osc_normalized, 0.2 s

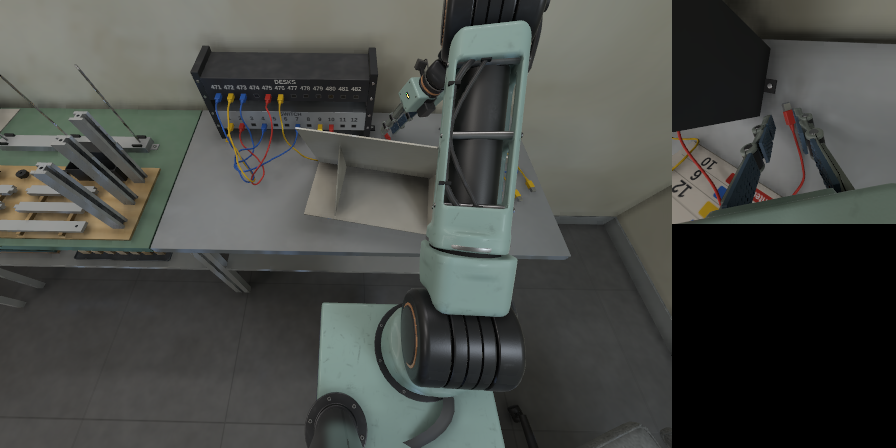R 663 -16 809, 21 36 -91, 43 -87 -24, 31. Base. Camera -14 137 1405, 49 1 -87, 3 -100 0

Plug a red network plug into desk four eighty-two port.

[-0.005, -0.001, -0.056, 0.083, -0.007, -0.021, 0.55, 0.000, 0.000, 0.000]
